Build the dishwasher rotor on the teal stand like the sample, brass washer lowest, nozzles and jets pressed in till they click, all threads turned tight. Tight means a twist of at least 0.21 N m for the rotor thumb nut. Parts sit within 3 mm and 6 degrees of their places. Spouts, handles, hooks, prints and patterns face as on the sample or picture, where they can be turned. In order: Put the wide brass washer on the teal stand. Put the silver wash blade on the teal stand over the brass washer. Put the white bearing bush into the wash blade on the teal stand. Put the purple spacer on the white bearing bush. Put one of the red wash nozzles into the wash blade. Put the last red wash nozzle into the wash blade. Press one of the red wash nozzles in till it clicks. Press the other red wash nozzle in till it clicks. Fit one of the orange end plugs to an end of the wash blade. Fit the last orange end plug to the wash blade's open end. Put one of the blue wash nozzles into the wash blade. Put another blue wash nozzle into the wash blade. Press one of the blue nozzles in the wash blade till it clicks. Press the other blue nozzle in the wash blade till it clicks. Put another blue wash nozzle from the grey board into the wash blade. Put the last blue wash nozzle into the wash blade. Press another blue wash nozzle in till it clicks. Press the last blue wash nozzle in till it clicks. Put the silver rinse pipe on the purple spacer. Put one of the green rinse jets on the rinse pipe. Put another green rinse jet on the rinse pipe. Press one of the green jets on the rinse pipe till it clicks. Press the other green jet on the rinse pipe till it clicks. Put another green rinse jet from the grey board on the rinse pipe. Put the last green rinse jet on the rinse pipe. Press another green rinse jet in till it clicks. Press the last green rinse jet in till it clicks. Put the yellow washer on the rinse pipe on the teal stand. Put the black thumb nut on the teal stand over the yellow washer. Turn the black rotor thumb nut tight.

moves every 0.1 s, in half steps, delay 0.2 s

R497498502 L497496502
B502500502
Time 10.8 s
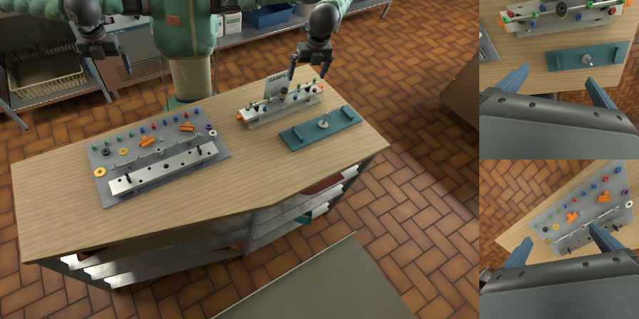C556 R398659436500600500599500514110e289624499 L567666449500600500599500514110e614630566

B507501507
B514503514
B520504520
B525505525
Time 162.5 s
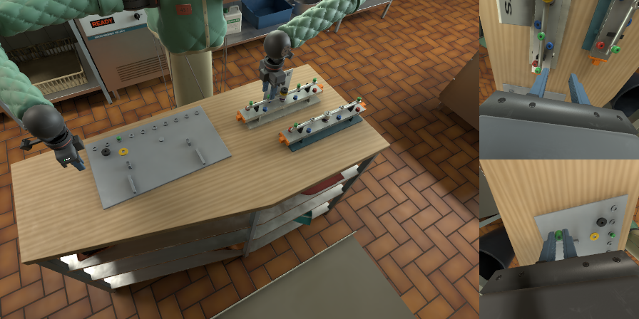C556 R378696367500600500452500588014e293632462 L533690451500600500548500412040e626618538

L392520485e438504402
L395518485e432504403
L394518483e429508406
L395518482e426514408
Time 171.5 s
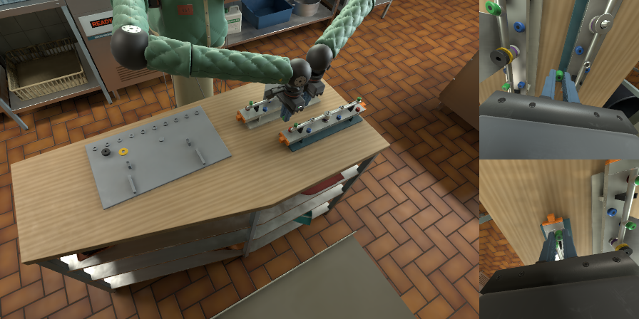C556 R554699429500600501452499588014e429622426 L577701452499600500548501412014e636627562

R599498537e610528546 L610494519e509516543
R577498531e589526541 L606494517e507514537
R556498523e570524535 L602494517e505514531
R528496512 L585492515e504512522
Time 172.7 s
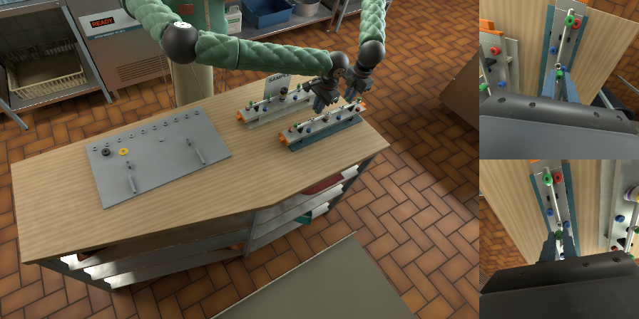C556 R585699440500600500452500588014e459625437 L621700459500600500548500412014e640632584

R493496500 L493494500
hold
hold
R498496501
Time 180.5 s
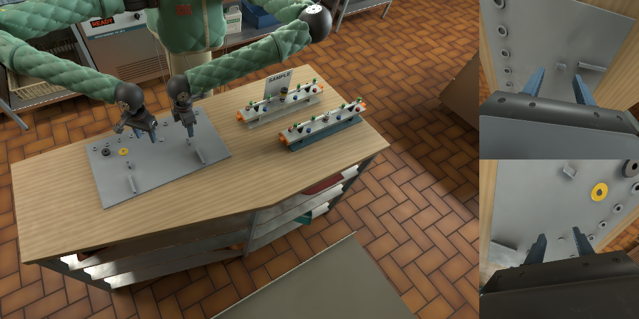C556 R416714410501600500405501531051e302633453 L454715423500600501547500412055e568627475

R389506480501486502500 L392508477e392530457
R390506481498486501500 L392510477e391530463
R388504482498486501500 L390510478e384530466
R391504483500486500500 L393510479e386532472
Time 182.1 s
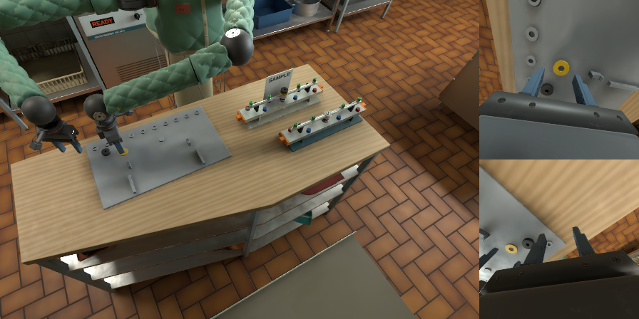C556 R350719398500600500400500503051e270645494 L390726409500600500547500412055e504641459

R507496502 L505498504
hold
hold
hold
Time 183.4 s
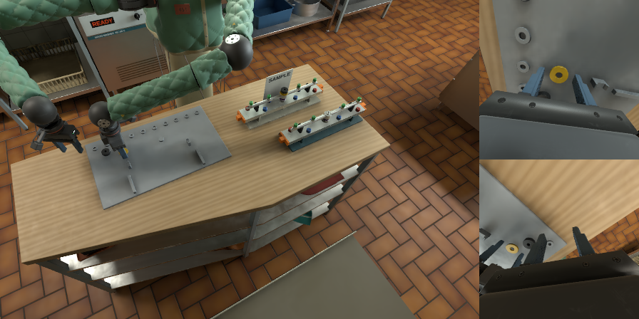C556 R351719398500600500400500503051e270645494 L391733408500600500547500412055e504646459

L502498503500500500460
L501498502500500500460
L501496502500500500460
hold
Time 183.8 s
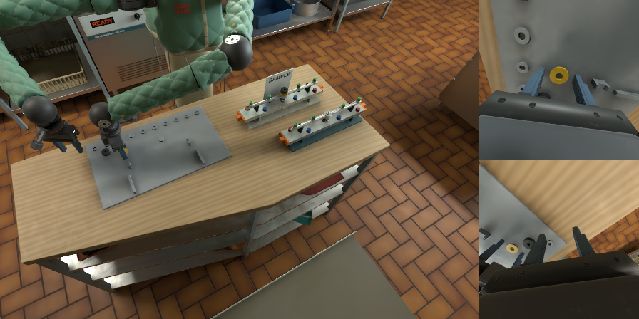C556 R351719398500600500400500503051e270645494 L391734408500600500547500412055e504646459

hold
hold
L502496503500500500460
L502498503500500500465e483504500
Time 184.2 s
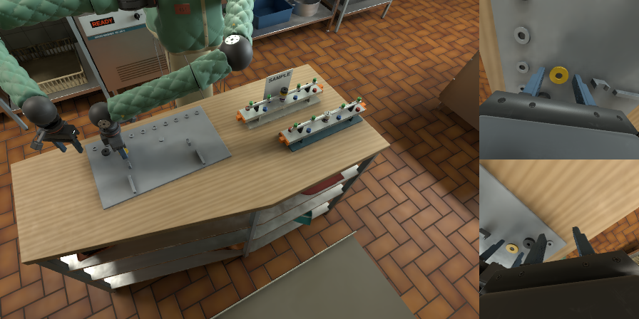C556 R351719398500600500400500503051e270645494 L391734408500600500547500412043e503646459

Le480504500
L500496503
hold
hold
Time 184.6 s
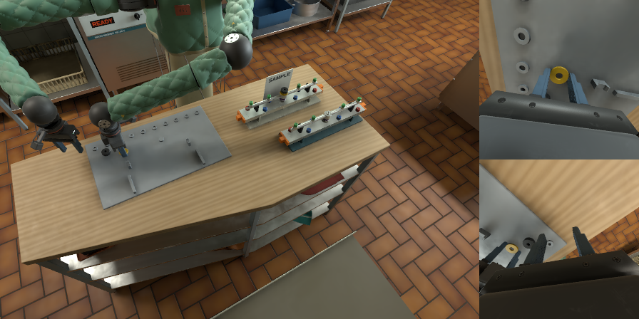C556 R351719398500600500400500503051e270646494 L391734408500600501547500412034e503645459

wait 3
L501474502
L502450503
L506432505
R506496505 L516428508
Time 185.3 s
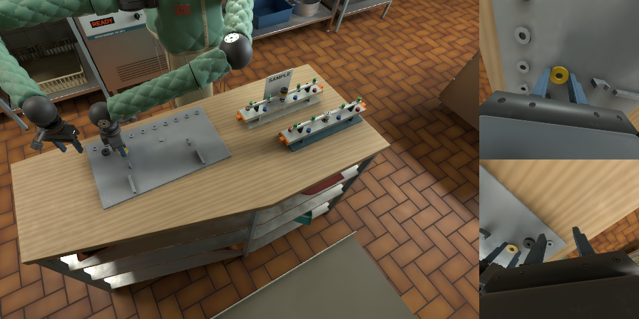C556 R351719398500600500400500503051e270646494 L391731408500600500547500412034e504643459

R528500512 L542434517e534468502
R554504520 L568452525e561470505
R578508529 L583462529e572476507
R592510534 L582470532
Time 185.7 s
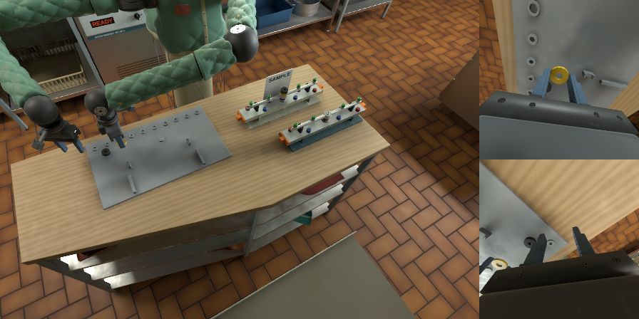C556 R353719399500600500400500503051e271646493 L395719410500600500547500412034e510636459

R584510533 L567476528500500500500
R562508527 L548482522
R531502515 L524490512
R509498506 L506494505
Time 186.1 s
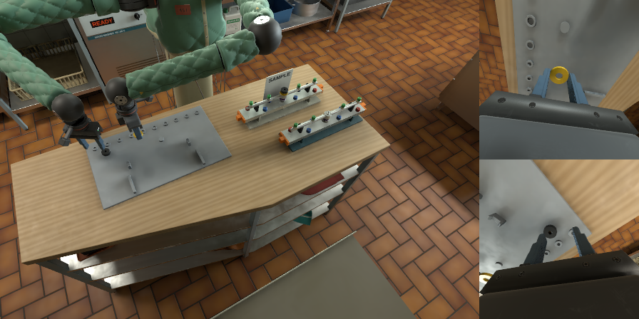C556 R371722405500600500400500503051e275644485 L411712415500600500547500412034e527630461

hold
hold
hold
hold
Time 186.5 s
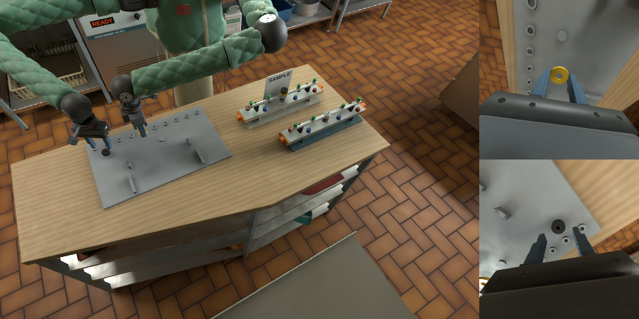C556 R374723406500600500400500503051e276643483 L414711417500600500547500412034e530630462

L502498503
L502498503
hold
R502496503
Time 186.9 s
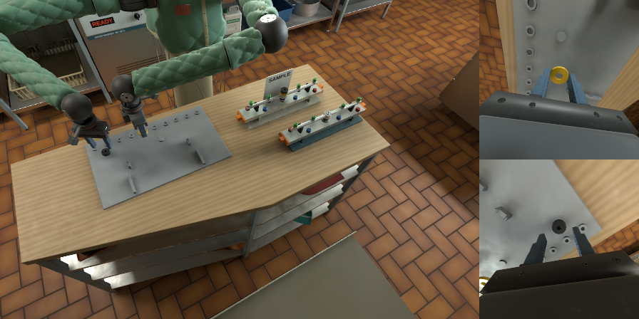C556 R375723406500600500400500503051e277643482 L415711417500600500547500412034e531630462

hold
L502496503
R501506502
R500526500
R500540500
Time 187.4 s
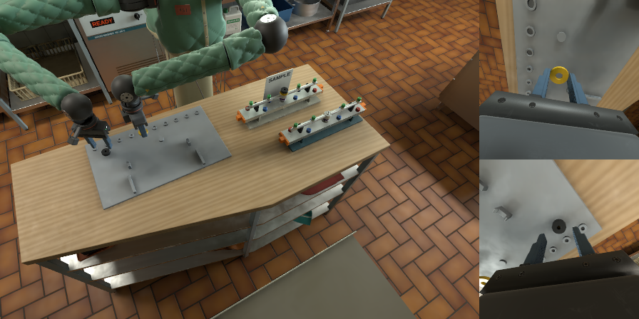C556 R375723406500600500400500503051e277643482 L415711417500600500547500412034e531630462

R503542500
R502530503
R502516503
R500504503
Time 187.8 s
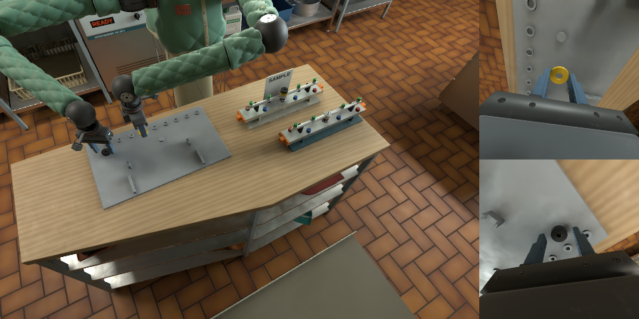C556 R375731406500600500400500503051e278645481 L415711417500600500547500412034e531630462

hold
hold
R502496503500500500460
R502496503500500500460
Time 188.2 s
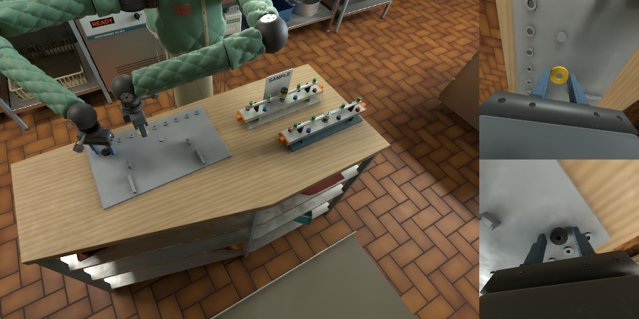C556 R375733406500600500400500503051e278645480 L415711417500600500547500412034e531630462

R501496502500500500460
R501496502500500500460
R501496502500500500470e509494489
hold
hold
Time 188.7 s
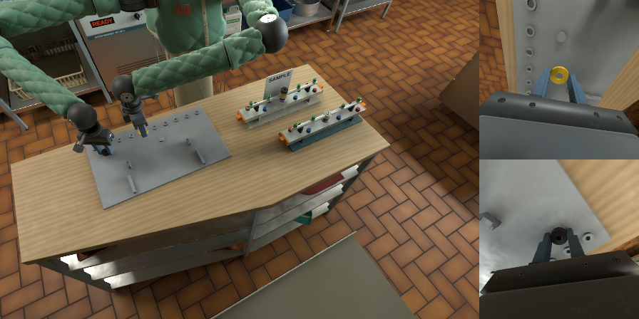C556 R375733406500600500400500503030e278645480 L415711417500600500547500412034e531630462

hold
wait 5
R501498504
hold
hold
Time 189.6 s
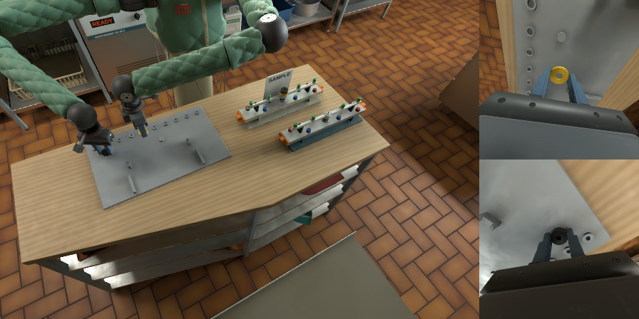C556 R375733406500600500400500503030e278644480 L415711417500600500547500412034e531629462

R500470503 L528496507
R502442503 L557494513e541500509
R516424505498498501500 L587490518e570496518
R534424510498496501500 L603490522e578498522
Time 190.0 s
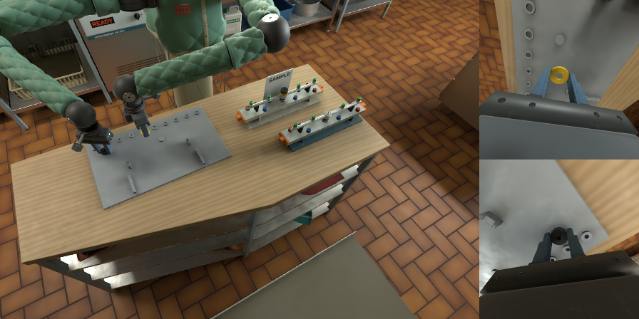C556 R374729406500600500400500503030e278644481 L418711417500600500547500412034e533629462

R568442512500490500500e533476454 L613490522e587498528
R596468517502484499500e553472430 L611492523e588500532
R610484519500482500500 L610494522e589502537
R610486519500482500500 L610494522e583502539
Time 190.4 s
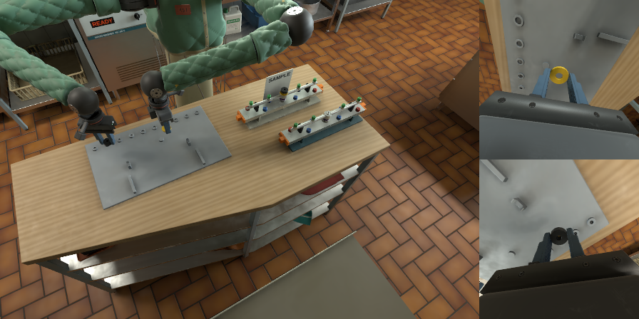C556 R385716408500600500400500498030e279641478 L440709421500600500547500412034e552626468

R610484522500482500500 L608490523e583502543
R611484523500482500500 L609490524e581500547
R613484522500482500500 L609490524e582504552
R611484520500482500500 L611490523e580504556
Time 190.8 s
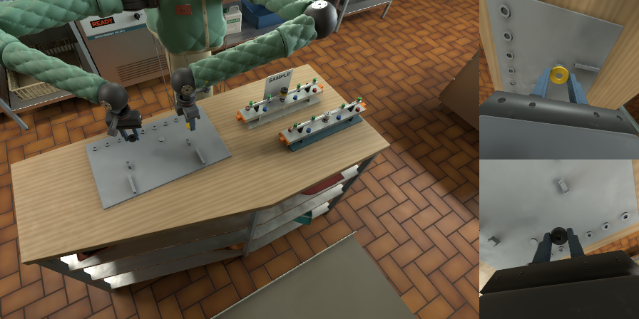C556 R408714411500600500401500484030e292635462 L463709425500600500547500412034e572625478

R611484520500482497500 L611492523e577504558
R609486520500482497500 L608492523e570504558
R609486520500482500500 L608490523e570506563
R611484520500482500500 L610490522e567508565
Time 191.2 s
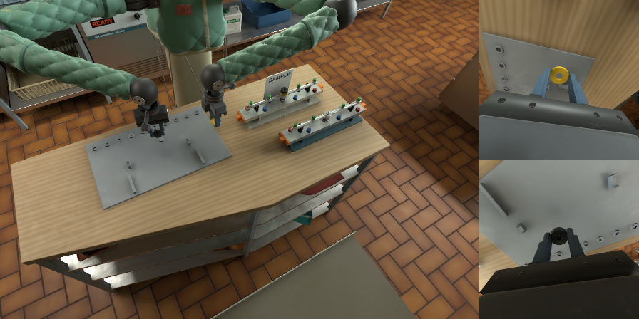C556 R432711415500600500404500471030e310631447 L487707430499600500547500412034e591624491

R611484520500484500500 L608492523e563508566
R610486522500482500500 L611492523e561508570
R611484520499482498500 L611490523e556508570
R609484520499482498500 L606492524e555514572
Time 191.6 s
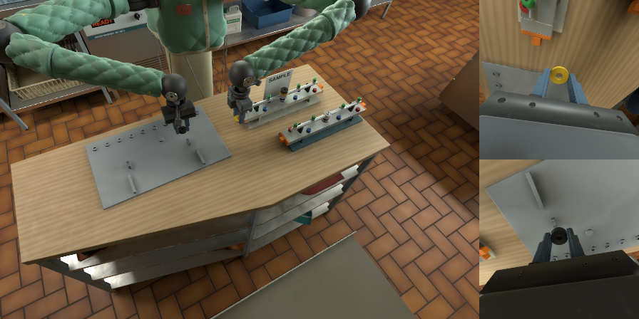C556 R456709419499600500409500459030e331627434 L510706434500600500547500412034e607624506

R609484520500484500500 L605492522e549514571
R609486520500484500500 L607492521e543510570
R609486520499482498500 L610490522e543514573
R609484520499482498500 L610490522e539516571
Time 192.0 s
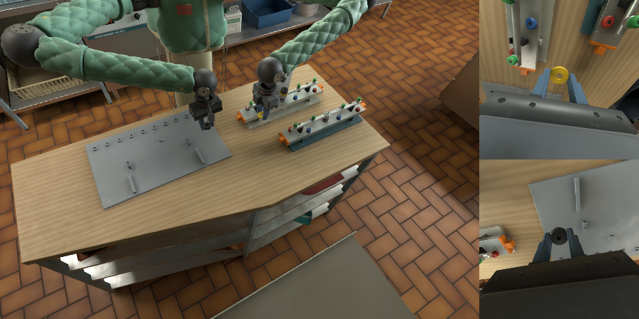C556 R480706422499600500415500448030e353624426 L534705438499600500547500412034e620624524

R607484521499482498500 L605492522e533514565
R609484520500482500500 L607492521e529510568
R607486518500482500500 L607490521e525514561
R606486519499482498500 L605490522e522516558
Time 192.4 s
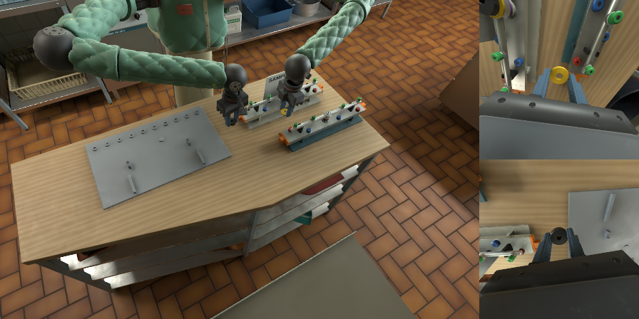C556 R503704426500600500423500436030e377622421 L557704442499600500547500412034e629626541

R607482518500482497500 L607490521e521512559
R606484519500482497500 L605494522e516514553
R605486518499484498500 L603494522e514514549
R609486520499482498500 L601492520499498498500e511512542
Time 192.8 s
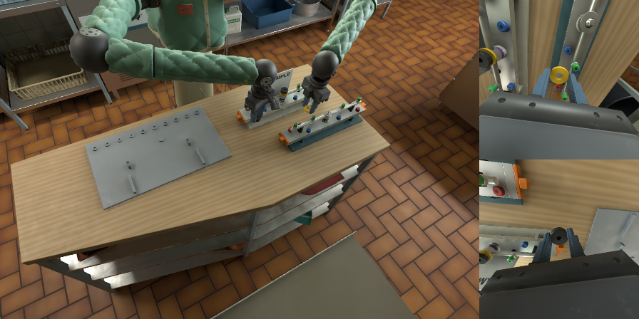C556 R527701430499600500432500427030e400622420 L581703447499600500547500412034e635628558

R606486519500482500500 L582496517
R600486519500484500500 L558498512
R581488516499486498500e592516524 L529498506
R557488510499490498500e570510521
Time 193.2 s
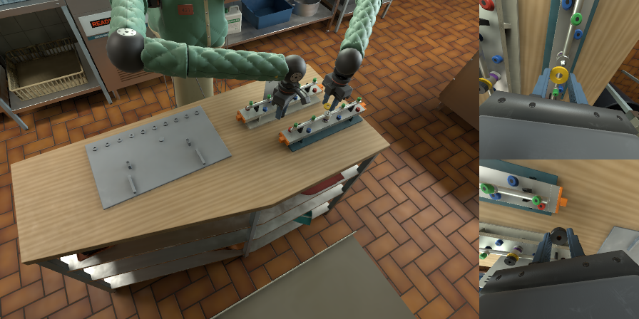C556 R551699433499600501442500419030e423623424 L601703450499600500548500412034e639630570

R528490504 L496494501
R507494502
hold
hold
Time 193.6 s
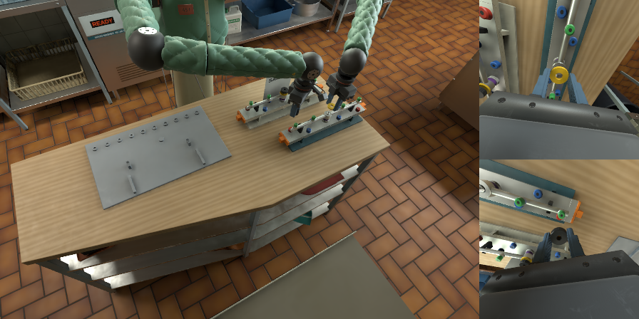C556 R562697435499600500447500415030e436624427 L604703450500600500548500412034e639631571

hold
hold
R496498501 L496496501
R493498500 L493496500
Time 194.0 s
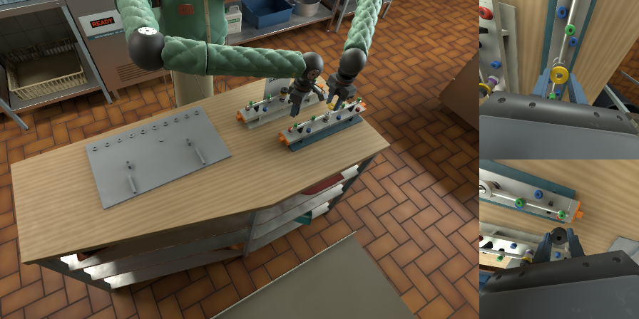C556 R562697435499600500447500415030e436624427 L604703451500600500548500412034e639631572

L493496500
hold
hold
L497498500
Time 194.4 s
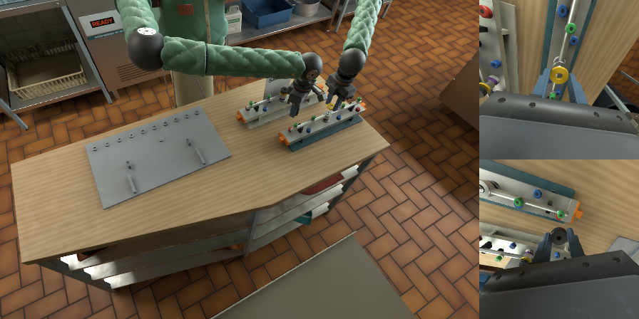C556 R561698435500600500447500415030e436624427 L603703450500600500548500412034e639631571

L496510498502500499500
L494524499
L494532499
L496532501
L498522501
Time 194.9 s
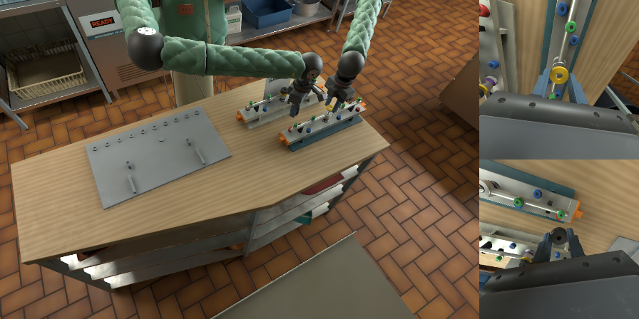C556 R561698435499600500447500415030e436624427 L603705450500600500548500412034e639632570

L498514501
L497506502
hold
hold
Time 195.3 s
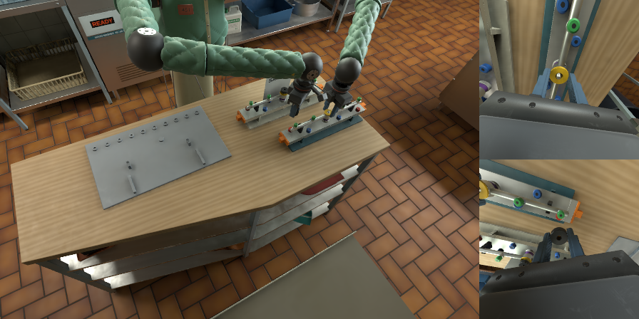C556 R561698435499600500447500415030e436624427 L603711450500600500548500412034e639634569

hold
L498496501500500500515
hold
hold
hold
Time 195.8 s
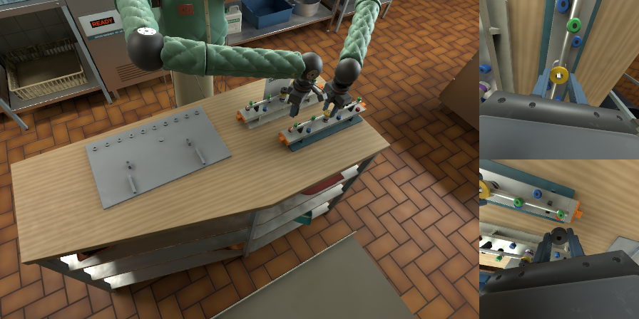C556 R561698435499600500447500415030e436624427 L603712450500600500548500412034e639634569

hold
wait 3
R519498509 L502474503e498492494
R543502518 L513452508e498484501
R568504529 L543452518
